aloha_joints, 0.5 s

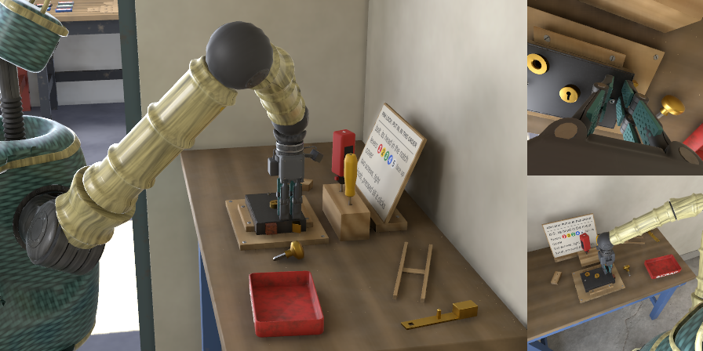R joints 150 31 31 118 -48 -58 71, 625 -178 65, 0 0 -100, -39 -92 0, 17. Torso joints 463. Base. Camera -382 -1690 852, 49 79 -36, 85 -53 0
[2.621, 0.535, 0.536, 2.067, -0.846, -1.011, 1.234, 0.15, 0.463, 0.000, 0.000, 0.000]

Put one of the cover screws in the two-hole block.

[2.621, 0.535, 0.535, 2.069, -0.847, -1.008, 1.235, 0.00, 0.463, 0.000, 0.000, 0.000]
